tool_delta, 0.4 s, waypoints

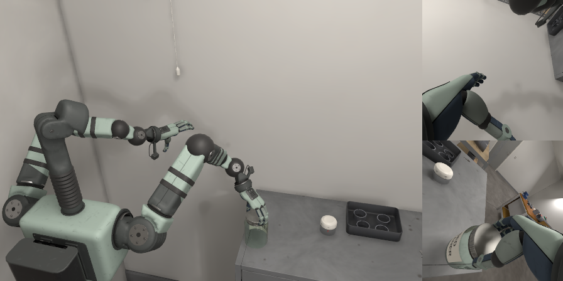R 120 985 1052, 0 100 0, 67 0 -75, 69, tips 12 0 104, 17 81 105, 4 81 105, -10 76 102. L -164 793 1293, 31 80 51, -79 52 -33, 81, tips 13 31 89, 18 -110 90, 3 -110 91, -10 -111 88. Camera 1142, -3 53 85, 100 5 0

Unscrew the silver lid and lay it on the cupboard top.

R462416499500500509485t501539495i499477500m500487500r500496500 L539539538494545473500t500500500i500501500m500500501r500500500
